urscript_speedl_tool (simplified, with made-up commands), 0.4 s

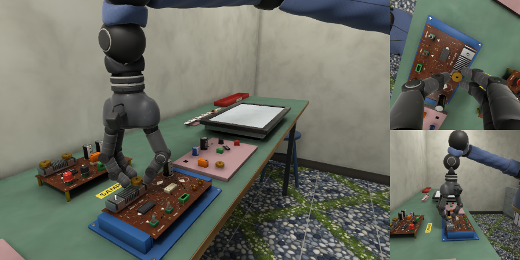R -123 236 426, 1 100 2, -99 0 16, 21, tips 0 -22 176, 15 23 178, -15 21 178. Camera 311, 0 31 95, 100 1 0

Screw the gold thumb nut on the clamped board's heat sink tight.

speedl(in_tool([-0.001, 0.002, -0.037, -0.02, 0.00, -1.11]), a=5)
rq_move(231)
set_thumb([0.000, 0.009, 0.001])
set_index([0.000, -0.015, 0.000])
set_middle([0.000, 0.002, 0.000])
